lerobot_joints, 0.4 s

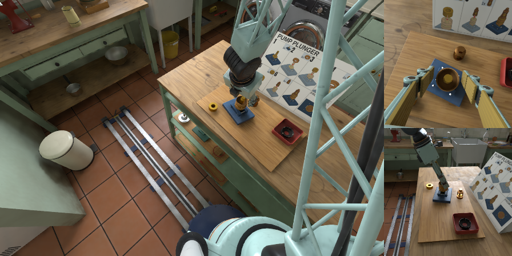R joints -29 35 136 -111 21 -21, 633 203 940, 41 -16 -90, -36 -93 0, 74. Torso joints 166. Camera 41 235 1578, 46 19 -87, 38 -93 0
{"j1.pos": -29.0, "j2.pos": 35.0, "j3.pos": 135.5, "j4.pos": -110.7, "j5.pos": 21.2, "j6.pos": -20.9, "grip.pos": 42, "t1.pos": 165.8}

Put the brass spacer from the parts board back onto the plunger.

{"j1.pos": -32.3, "j2.pos": 30.9, "j3.pos": 134.2, "j4.pos": -94.5, "j5.pos": 21.4, "j6.pos": -34.9, "grip.pos": 42, "t1.pos": 165.9}
